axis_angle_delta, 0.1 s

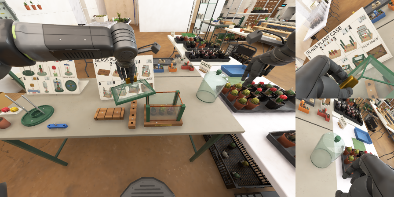R 460 -420 300, 0 0 -100, 88 -48 0, 16, tips 15 25 124, 15 69 126, 6 43 74, -10 40 66, -22 39 60. L 526 73 268, 5 1 -100, -97 -25 -5, 7, tips 16 -35 125, 21 -57 126, 4 -56 125, -13 -53 122, -28 -52 109. Base. Head -1 40. Camera 110 -3 536, 72 -1 -69, -1 -100 0

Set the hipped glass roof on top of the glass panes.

right position: 0.0 0.0 0.0; gripper: 1.6; thumb: 0.0 0.0 0.0; index: 0.0 -0.1 0.0; middle: 0.0 0.0 0.0; ring: 0.0 0.0 0.0; little: 0.0 0.0 0.0
left position: -0.7 -5.3 0.2; rotation: -0.06 0.01 -1.00 7.0; gripper: 0.0; thumb: 0.0 -1.9 -0.7; index: -0.1 1.3 -0.5; middle: 0.0 0.4 -0.1; ring: 0.1 0.4 -0.2
head: -0.1 0.0
